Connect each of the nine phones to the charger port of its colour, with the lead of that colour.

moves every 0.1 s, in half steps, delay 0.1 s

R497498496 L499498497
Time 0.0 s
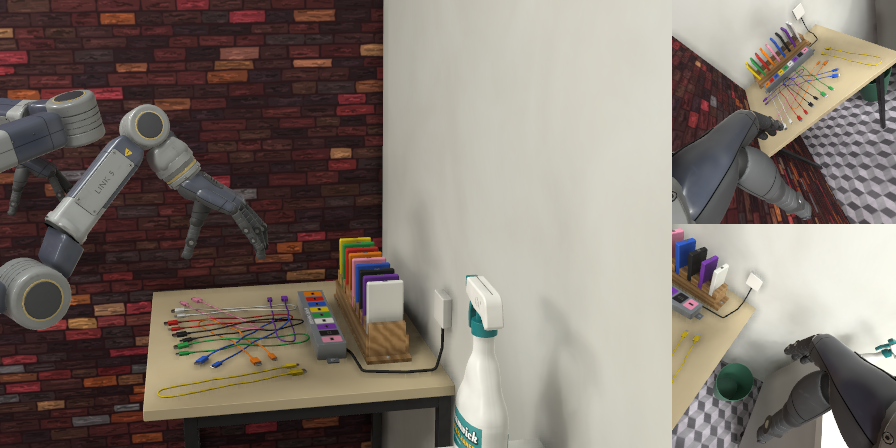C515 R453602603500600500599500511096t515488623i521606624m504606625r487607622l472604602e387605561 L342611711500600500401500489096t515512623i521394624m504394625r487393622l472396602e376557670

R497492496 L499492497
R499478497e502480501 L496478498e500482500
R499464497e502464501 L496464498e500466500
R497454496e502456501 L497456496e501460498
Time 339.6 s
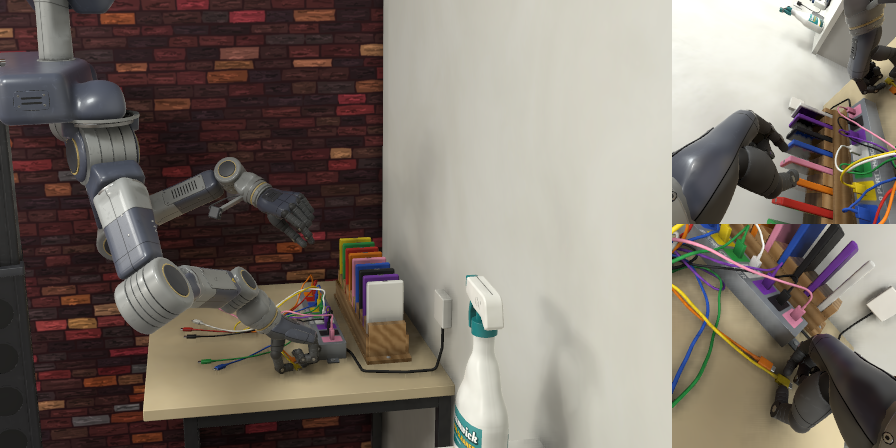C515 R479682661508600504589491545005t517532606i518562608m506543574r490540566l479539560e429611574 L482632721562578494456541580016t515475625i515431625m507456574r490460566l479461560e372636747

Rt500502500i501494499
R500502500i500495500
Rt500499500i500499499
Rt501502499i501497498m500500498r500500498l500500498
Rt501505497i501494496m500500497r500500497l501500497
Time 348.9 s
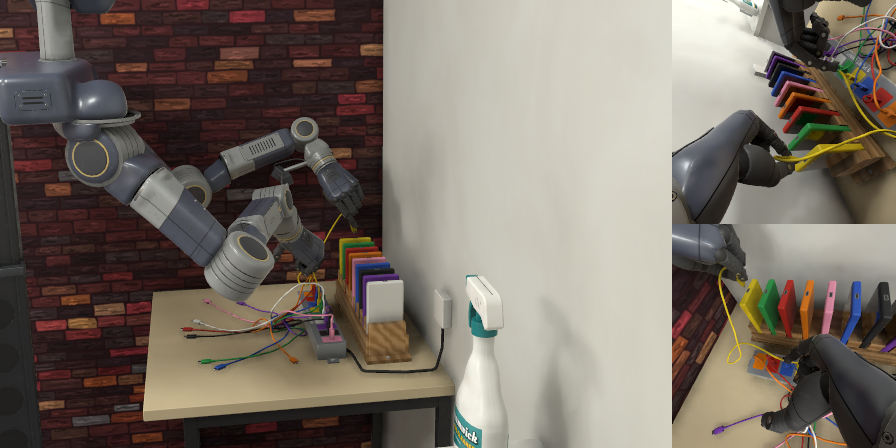C515 R476646723465571561593532516050t515502625i515591626m506543574r490540566l479539560e457611610 L508631757546588513475499597000t514460624i516444626m507455562r489458556l478458551e412611757

L500510500490498506500
L500506500491498505500
L498500499
hold
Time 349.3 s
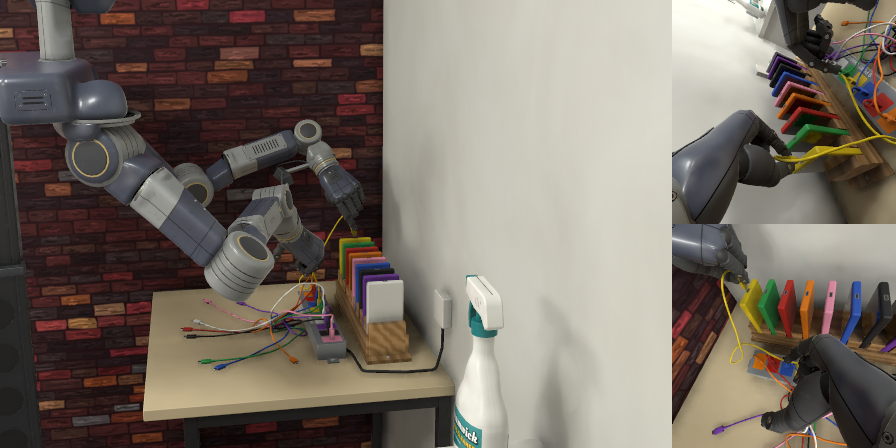C515 R476646723465571561593532516050t515502625i515591626m506543574r490540566l479539560e457611610 L508633757543590508474504596000t514460624i516444626m507455562r489458556l478458551e413610757

hold
L498502499500502500500
L498504499
L496504498
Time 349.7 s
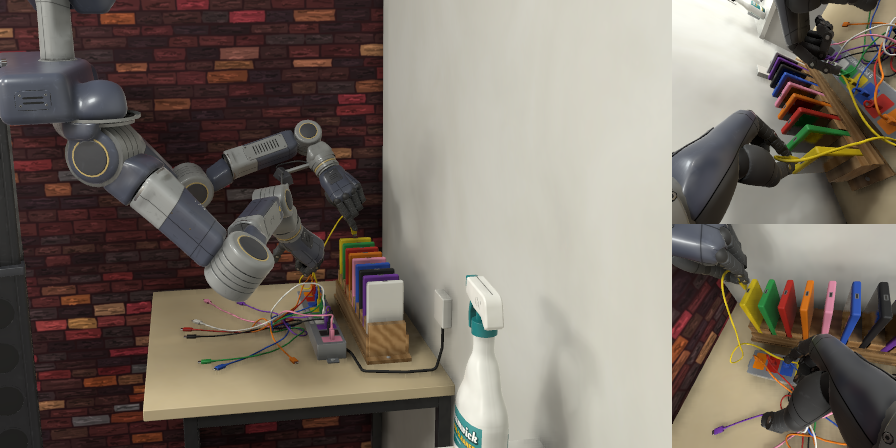C515 R476646723465571561593532516050t515502625i515591626m506543574r490540566l479539560e457611610 L508633757543590508474504597000t514460624i516444626m507455562r489458556l478458551e414610757

L496502498501500503500
L502500501498500514500
L508498502492500525500
L512500503490500531500
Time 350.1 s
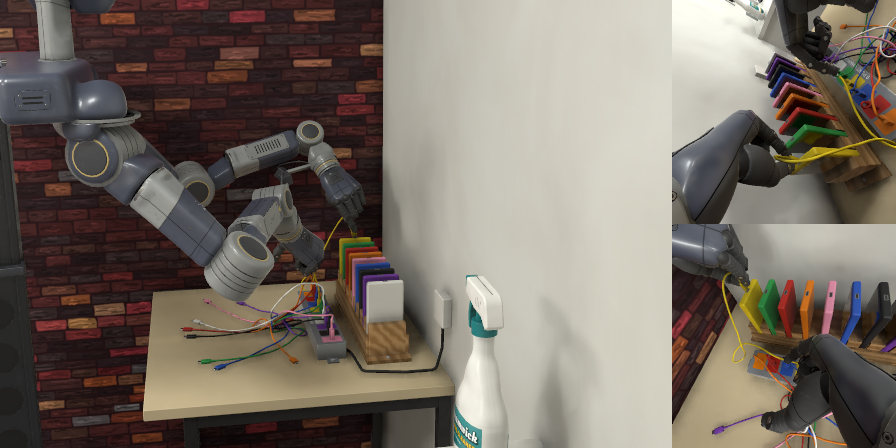C515 R476646723465571561593532516050t515502625i515591626m506543574r490540566l479539560e457611610 L508634757539592507475504597000t514460624i516444626m507455562r489458556l478458551e415608758

R500500500 L512500503490500531500
L508502502491500524500
L500502500492500516500
L496504500496500505500
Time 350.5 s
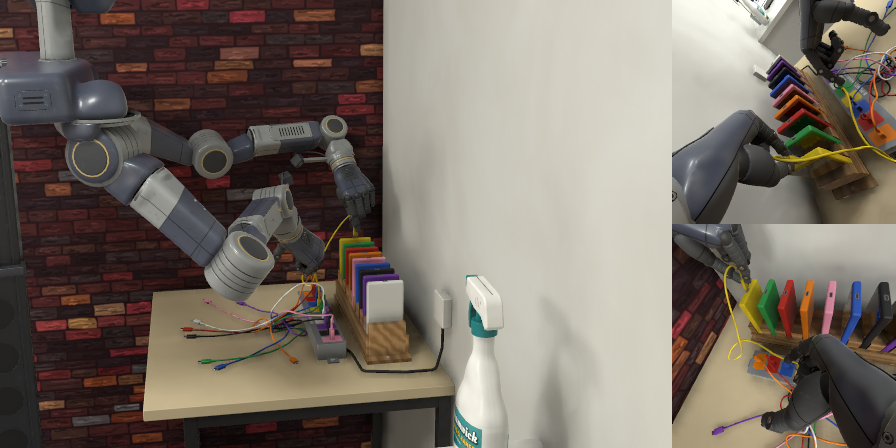C515 R476646723465571561593532516050t515502625i515591626m506543574r490540566l479539560e457611610 L510634758519598499474506596000t514460624i516444626m507455562r489458556l478458551e426588757

L491506500496500494500
L488508501499500484500
L487508500502500481500
L488508501
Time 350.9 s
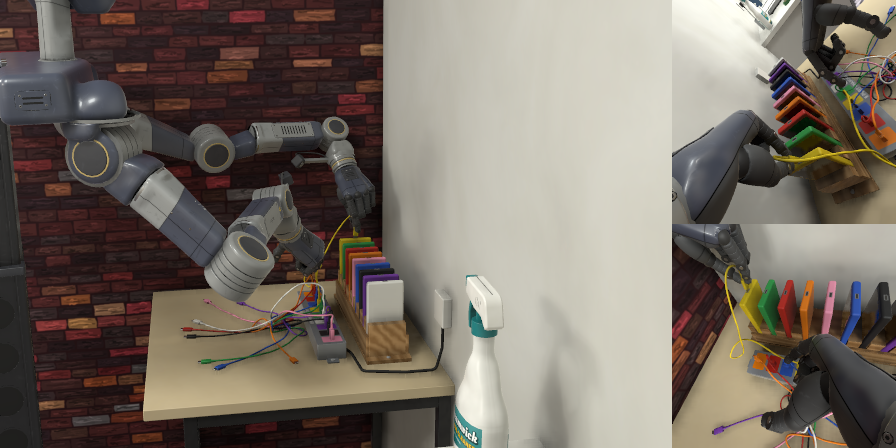C515 R476646723465571561593532516050t515502625i515591626m506543574r490540566l479539560e457611610 L510634758522598496475509596000t514460624i516444626m507455562r489458556l478458551e425590758

L496508500499498502500
L498508499497498505500
L496508498498500504500
hold
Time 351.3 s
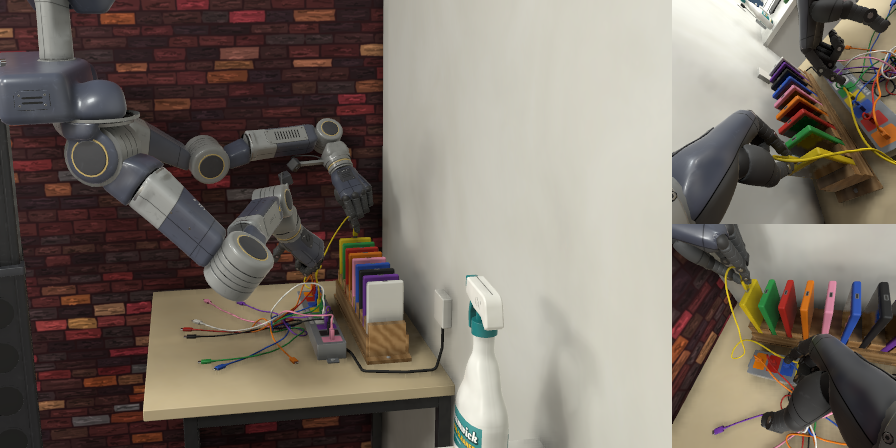C515 R476646723465571561593532516050t515502625i515591626m506543574r490540566l479539560e457611610 L510635758525597497474510596000t513460624i516444626m507455562r489458556l478458551e423594758

hold
L494512499504494500500t503485495i503516494r500499500
L493514497510490498500t504481493i504520492
L494516495512492499500
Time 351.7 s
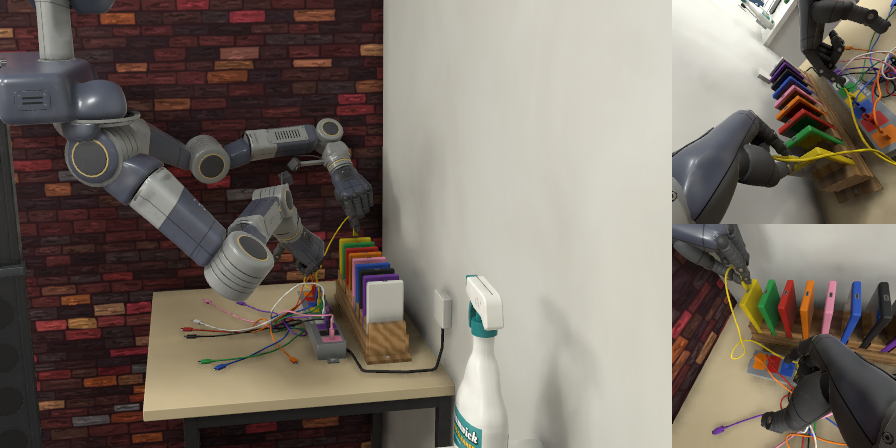C515 R476646723465571561593532516050t515502625i515591626m506543574r490540566l479539560e457611610 L510635758525597498473509596000t513460624i516444626m507455562r489457556l478458551e423595758

L495518496511496501500t504481492i504521491
L499518502502498510500
L499520506492500516500
L497518505492500512500t505482493
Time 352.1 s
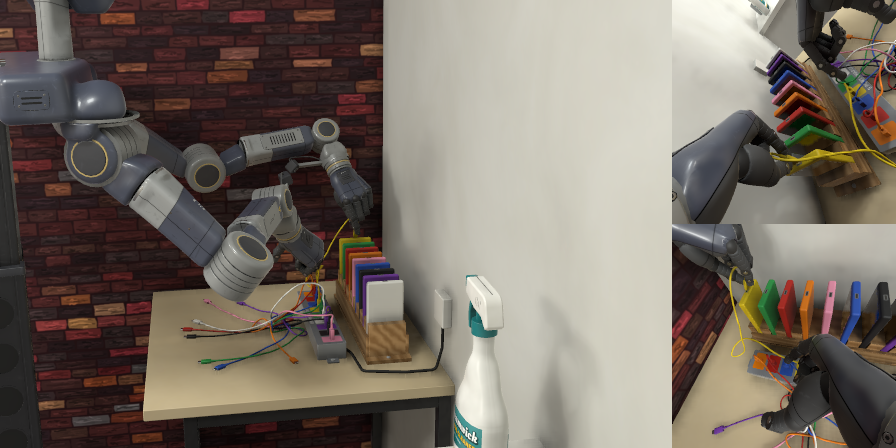C515 R476646723465571561593532516050t515502625i515591626m506543574r490540566l479539560e457611610 L510635757524597504469504595000t512458623i516443626m507455562r490457556l478458551e422598757

hold
hold
hold
L490516502502502496500t506480492i505525489
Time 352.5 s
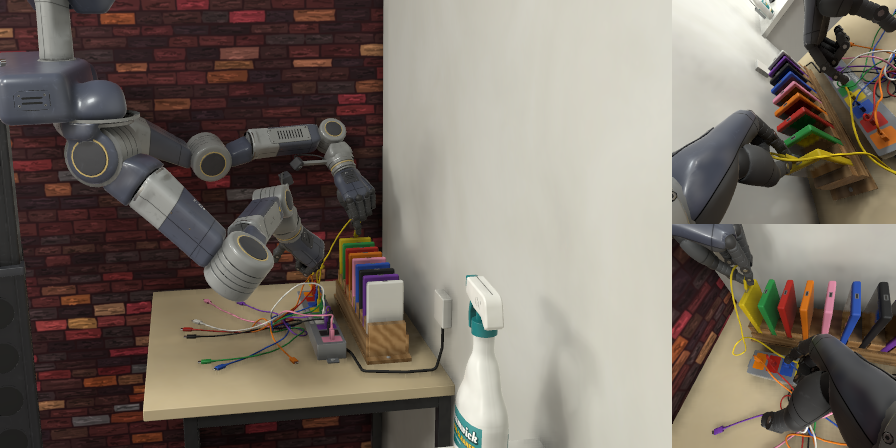C515 R476646723465571561593532516050t515502625i515591626m506543574r490540566l479539560e457611610 L510636757520598500469506595000t511457623i516443626m507455562r490457556l478458551e425593757

L488518501504504491500t506477490i505528487
L489520499505504494500t507476489i506529486
L491520500506502501500
L495522502501500507500
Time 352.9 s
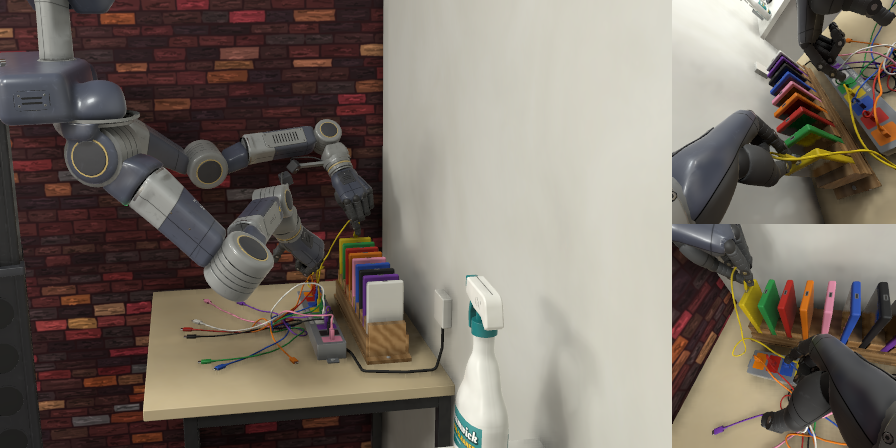C515 R476646723465571561593532516050t515502625i515591626m506543574r490540566l479539560e457611610 L510636757525597502472505596000t511457623i516443626m507455562r490457556l478458551e422597758

L496524505496500509500
L496524505498500508500
L495524502
L490522502503500499500
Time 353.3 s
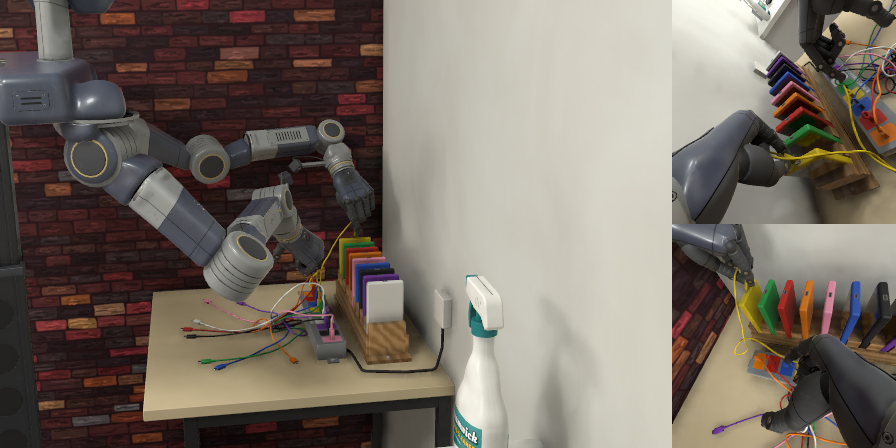C515 R476646723465571561593532516050t515502625i515591626m506543574r490540566l479539560e457611610 L510636757522597501472505596000t510456622i516443626m507455562r490457556l478458551e424594757

L488520503503500495500
L488518506501500498500
L490514506500500504500
L491506505
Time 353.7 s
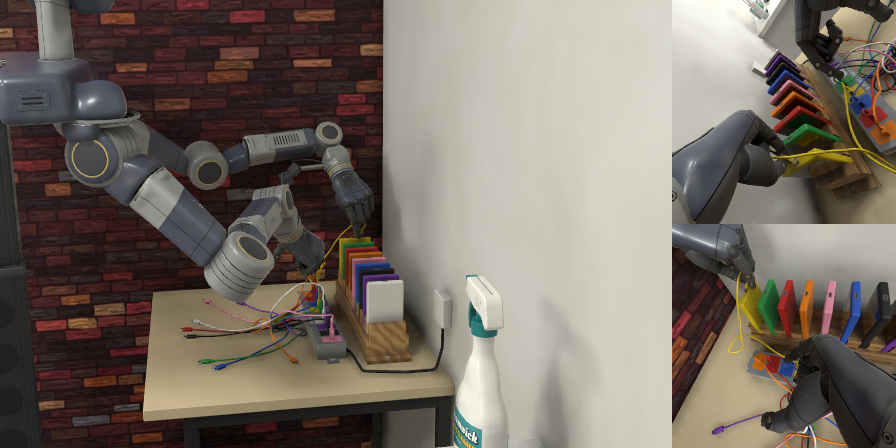C515 R476646723465571561593532516050t515502625i515591626m506543574r490540566l479539560e457611610 L510638757525597502472505596000t506453621i516443626m507455562r490457556l478458551e423597757

L491500505
L493494505
L494492504
L496492500
